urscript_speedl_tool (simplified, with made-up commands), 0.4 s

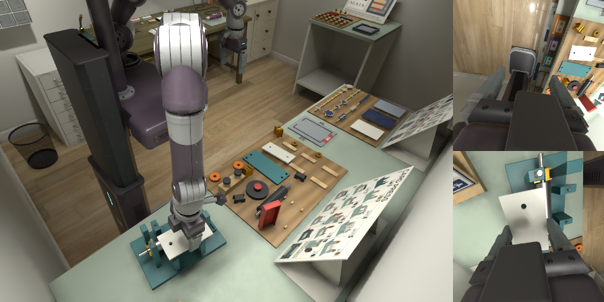R -78 692 390, -9 99 6, -57 -10 81, 73. L 50 523 1060, 0 100 0, 70 0 -72, 94. Base. Camera 1679, 3 69 72, 100 -5 0

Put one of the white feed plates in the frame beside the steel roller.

right: speedl(in_tool([0.001, -0.005, 0.064, 0.05, 0.00, 0.00]), a=5)
right: rq_move(72)
left: speedl(in_tool([-0.001, 0.000, 0.000, 0.00, 0.00, 0.00]), a=5)
left: rq_move(0)
set_base([0.000, 0.000, 0.000])
